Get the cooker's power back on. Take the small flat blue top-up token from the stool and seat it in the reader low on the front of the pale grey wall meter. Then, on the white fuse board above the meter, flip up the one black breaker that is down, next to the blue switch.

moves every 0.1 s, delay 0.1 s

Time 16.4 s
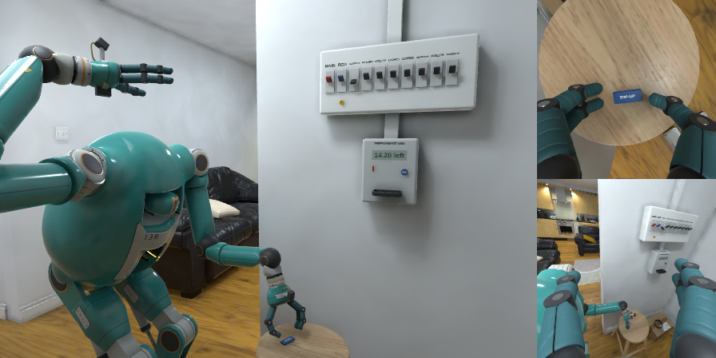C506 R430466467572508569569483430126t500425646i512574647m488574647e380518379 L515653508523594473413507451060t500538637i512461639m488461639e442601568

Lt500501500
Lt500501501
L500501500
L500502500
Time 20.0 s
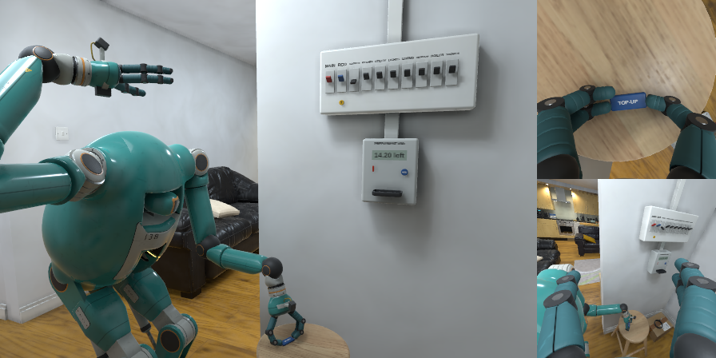C506 R430466467572508569569483430126t500425646i512574647m488574647e380518379 L516661508522594474413506451040t500533632i512479630m488473631e443600567

hold
L500498500500499499500
L500496500
L500493500499499498500
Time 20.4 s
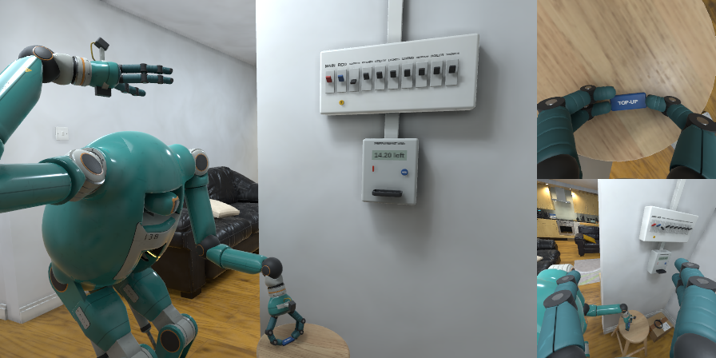C506 R430466467572508569569483430126t500425646i512574647m488574647e380518379 L516660508523594474413507450039t500533632i512479630m488473631e442601567

L500490500499498498500
L501486500499497497500
L504481500499495496500
L506476500499492495500
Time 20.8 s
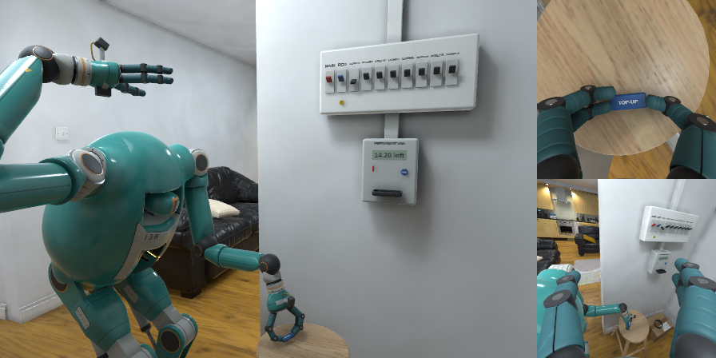C506 R430466467572508569569483430126t500425646i512574647m488574647e380518379 L516655508527593474416510447039t500533632i512479630m488473632e439601567

L509471499498489494500
L513466498497487494500
L516461498497485493500
L518459497497484492500
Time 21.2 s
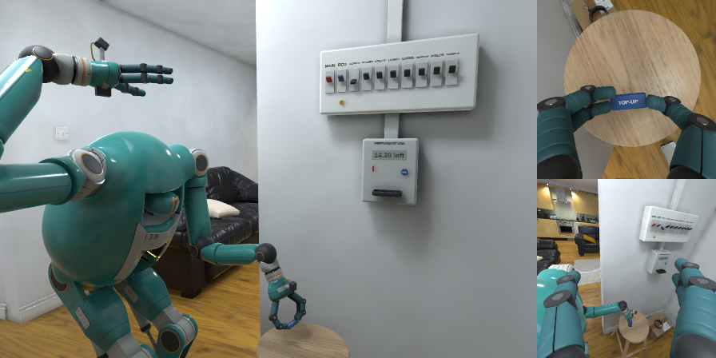C506 R430466467572508569569483430126t500425646i512574647m488574647e380518379 L520644507538589476425514435039t500533632i512479630m488473632e437601564

L519460497497484492500e505497483
L519460497497485493500
L520459496497485493500
L520459496497485492500
